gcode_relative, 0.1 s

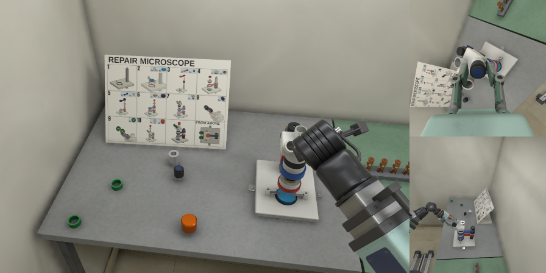R 300 -519 281, -17 -71 -68, -50 66 -56, 40. Base. Camera 486 142 891, 9 -73 -67, -99 -12 1

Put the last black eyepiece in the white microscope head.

G91 G1 X2.2 Y8.9 Z8.5 A0.1 B0.2 C0.0 S49.3
